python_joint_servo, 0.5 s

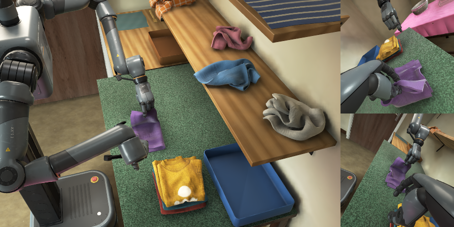R joints -22 50 10 121 86 -76 -61, 376 -336 132, 2 4 -100, 33 94 4, 22, tips 17 20 123, 26 73 125, 6 43 75, -13 40 66. L joints 82 43 -115 107 58 -10 20, 467 -37 98, 0 -3 -100, -16 99 -3, 0, tips 17 -48 122, 25 -68 125, 6 -45 63, -14 -43 56. Torso joints 728. Base. Camera 302 -1092 1070, 19 71 -68, 96 -28 -2
right.servo_j([-0.376, 0.871, 0.169, 2.118, 1.492, -1.330, -1.069])
right.gripper.move(0.022)
right.move_thumb(0.017, 0.020, 0.123)
right.move_index(0.026, 0.073, 0.125)
right.move_middle(0.006, 0.043, 0.075)
right.move_ring(-0.013, 0.040, 0.066)
left.servo_j([1.426, 0.747, -2.004, 1.860, 1.014, -0.172, 0.355])
left.gripper.move(0.000)
left.move_thumb(0.017, -0.048, 0.122)
left.move_index(0.025, -0.068, 0.125)
left.move_middle(0.006, -0.045, 0.063)
left.move_ring(-0.014, -0.043, 0.056)
torso.move(0.728)
base.move(0.000, 0.000, 0.000)

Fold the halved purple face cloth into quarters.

right.servo_j([-0.376, 0.878, 0.187, 2.110, 1.508, -1.341, -1.077])
right.move_thumb(0.016, 0.020, 0.123)
right.move_index(0.026, 0.074, 0.125)
left.servo_j([1.433, 0.736, -1.992, 1.862, 1.019, -0.186, 0.365])
left.gripper.move(0.001)
left.move_thumb(0.019, -0.057, 0.119)
left.move_index(0.024, -0.056, 0.122)
left.move_middle(0.006, -0.045, 0.064)
left.move_ring(-0.013, -0.042, 0.056)
